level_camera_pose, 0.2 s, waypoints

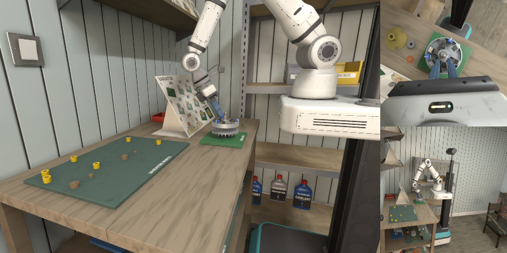R 114 159 799, 49 87 8, 15 1 -99, 18. Base. Camera 1117, -1 26 97, 100 2 0
R528540450549587508515501401018 B500500500

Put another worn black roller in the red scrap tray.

R528543450549586509516501401018
